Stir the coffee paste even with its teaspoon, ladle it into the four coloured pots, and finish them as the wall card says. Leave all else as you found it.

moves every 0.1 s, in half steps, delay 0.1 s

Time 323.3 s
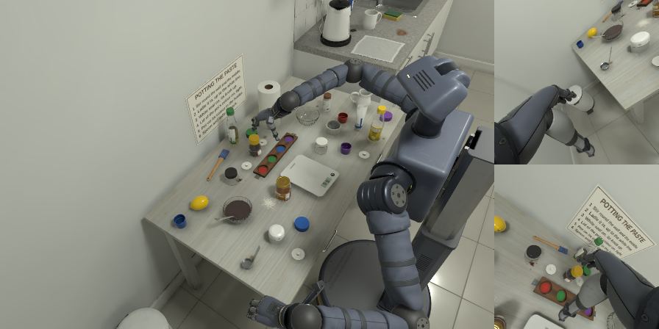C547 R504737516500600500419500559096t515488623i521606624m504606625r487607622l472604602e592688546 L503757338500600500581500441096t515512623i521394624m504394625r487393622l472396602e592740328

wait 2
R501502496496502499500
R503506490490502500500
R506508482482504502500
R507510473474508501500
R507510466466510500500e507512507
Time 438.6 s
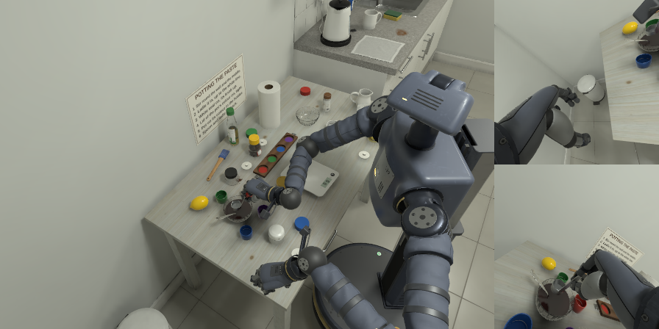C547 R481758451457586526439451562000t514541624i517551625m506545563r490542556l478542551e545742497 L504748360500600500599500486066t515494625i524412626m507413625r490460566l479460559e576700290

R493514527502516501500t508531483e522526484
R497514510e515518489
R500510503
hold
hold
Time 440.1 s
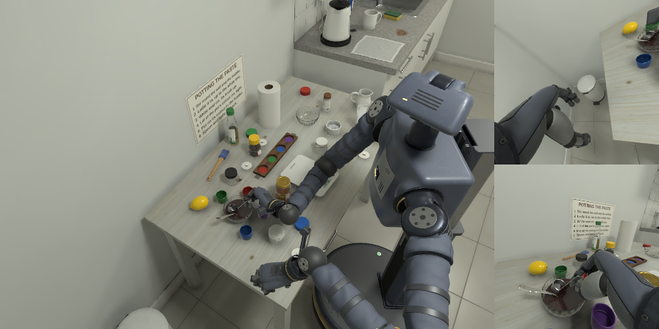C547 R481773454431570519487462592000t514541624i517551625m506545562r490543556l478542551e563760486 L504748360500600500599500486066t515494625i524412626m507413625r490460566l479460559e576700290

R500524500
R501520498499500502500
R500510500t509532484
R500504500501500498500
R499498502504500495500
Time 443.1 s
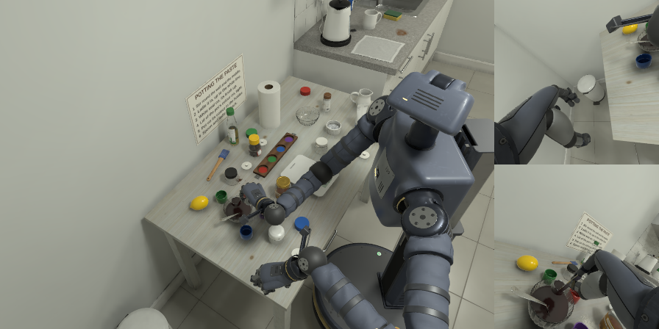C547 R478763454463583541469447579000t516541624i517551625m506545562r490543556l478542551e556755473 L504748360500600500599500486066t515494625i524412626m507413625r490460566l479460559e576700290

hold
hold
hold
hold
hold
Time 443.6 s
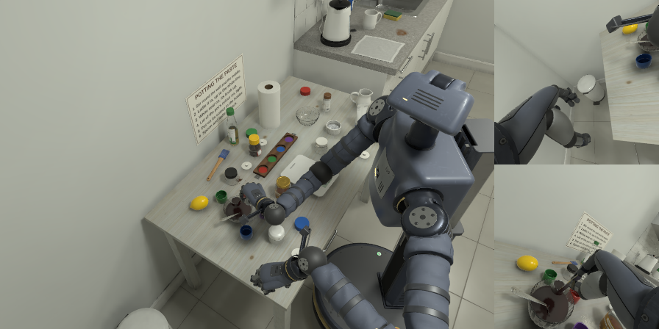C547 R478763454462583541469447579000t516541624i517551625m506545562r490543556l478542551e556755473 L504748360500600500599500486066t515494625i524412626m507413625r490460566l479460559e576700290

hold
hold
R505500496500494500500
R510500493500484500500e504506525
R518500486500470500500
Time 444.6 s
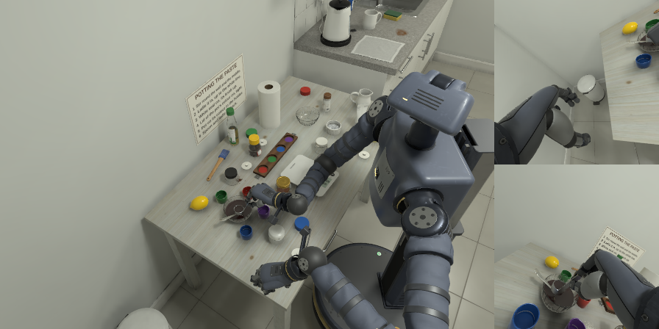C547 R485763446448583519436447555000t516541624i517551625m506545562r490543556l478542551e563760489 L504748360500600501599500486066t515494625i524412626m507413625r490460566l479460559e576700290

R532502473500438500500e526492588
R529506474500442500500e523484581
R521508478504450495500e508478567
R508508481511456488500
R493504483523462485500
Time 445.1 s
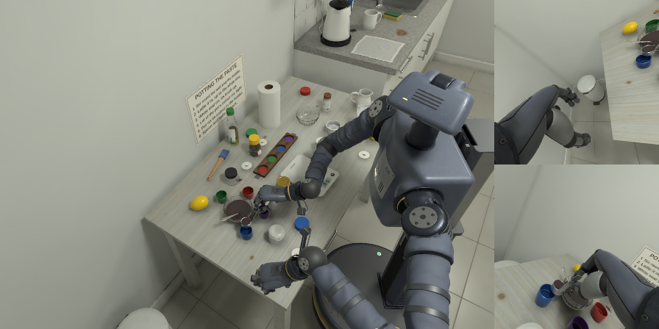C547 R492765438447585493416448514000t516541624i517551625m506545562r490543556l478542551e569757510 L504748360500600500599500486066t515494625i524412626m507413625r490460566l479460559e576699290

R483498483534466480500
R480492480542466479500
R483488476547464480500
R485492472550464482500e430446477
R489496470552464486500
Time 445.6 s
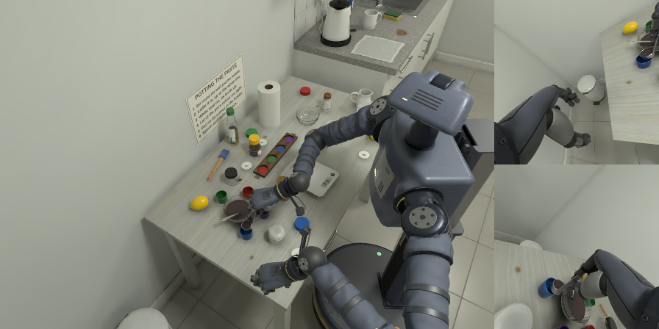C547 R489764433463592510411468469000t516541624i517551625m506545562r490543556l478542551e556747512 L504748360500600500599500486066t515494625i524412626m507413625r490460566l479460559e576700290

R494500471553464489500
R501502468552462493500
R505506469554462497500
R511512471553464501500
R514516473554464504500
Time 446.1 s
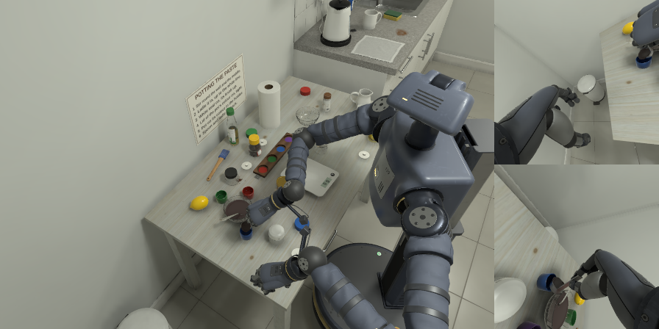C547 R488765427461582542426499433000t516541624i517551625m506545562r490543556l478542551e542735502 L504748360500600500599500486066t515494625i524412626m507413625r490460566l479460559e576700290

R516520477551464507500e475472467
R521522481551464512500
R525524486551464515500
R528526488552464517500
R526526494551466522500
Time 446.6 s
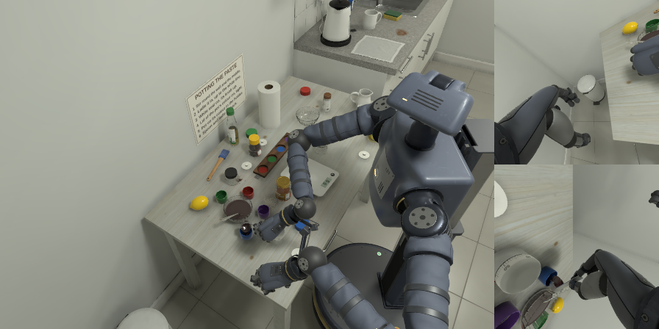C547 R493769422437551558450530419000t516541624i517551625m506545562r490543556l478542551e536729493 L504748360500600500599500486066t515494625i524412626m507413625r490460566l479460559e576700290

R526530494550470523500
R521532495550478526500
R516530494545486527500
R512528494538492525500
R506520495526496519500
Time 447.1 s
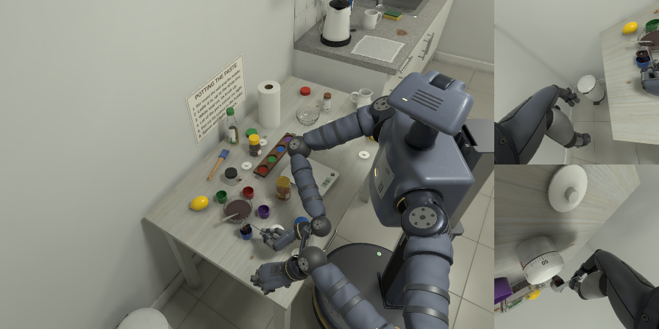C547 R497775420418508556456555429000t517541624i517551625m506545562r490543556l478542551e535729484 L504748360500600500599500486066t515494625i524412626m507413625r490460566l479460559e576700290

R505512496515498511500
R503504500506500505500
hold
hold
R500500500
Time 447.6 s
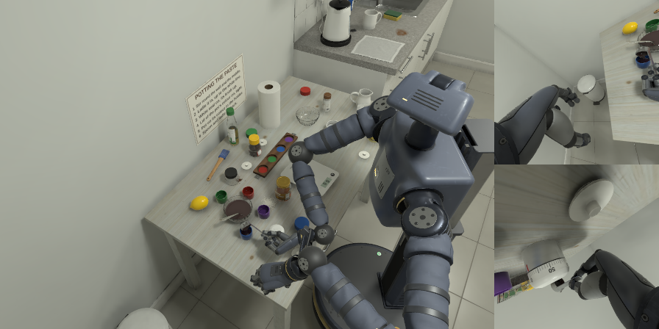C547 R498777420417496556453559434000t517541624i517551625m506545562r490543556l478542551e536731478 L504748360500600500599500486066t515494625i524412626m507413625r490460566l479460559e576700290

hold
Rt507531484i507469482
hold
hold
hold
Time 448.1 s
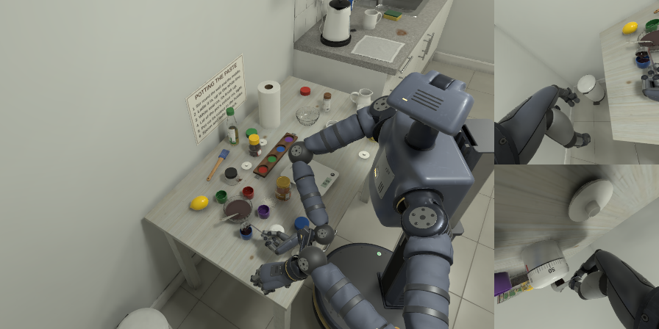C547 R498777420417497556453559434000t517541624i517551625m506545562r490543556l478542551e536731479 L504748360500600500599500486066t515494625i524412626m507413625r490460566l479460559e576700290

hold
hold
hold
hold
hold
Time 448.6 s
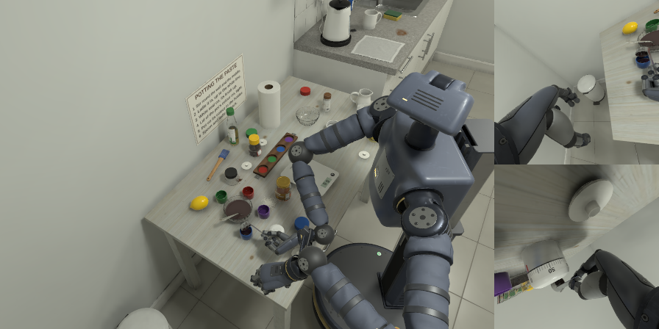C547 R498777420417497556453559434000t517541624i517551625m506545562r490543556l478542551e536731479 L504748360500600500599500486066t515494625i524412626m507413625r490460566l479460559e576700290

hold
Rt506531484
R499496502495500496500
R498490503487500491500
R494478505473504483500
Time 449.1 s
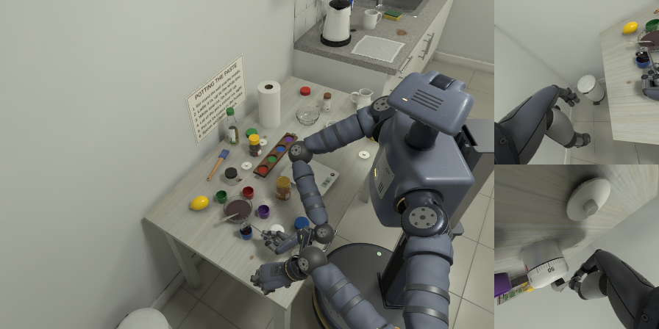C547 R498777420417500556454558432000t517541624i517551625m506545562r490543556l478542551e536731479 L504748360500600501599500486066t515494625i524412626m507413625r490460566l479460559e576700290

R489470505462508475500
R483466507452516470500
R477466508447524471500
R474468508444532475500
R471470509445536477500
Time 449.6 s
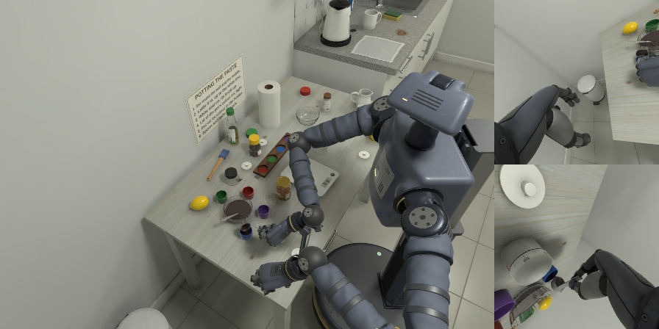C547 R494771422430541558455537419000t517541624i517551625m506545562r490543556l478542551e536730490 L504748360500600501599500486066t515494625i524412626m507413625r490460566l479460559e576700290

R473472513444538482500
R474474518443540486500
R478476524443540491500e520518534
R482478529443540493500t505531484
R489484532442540498500
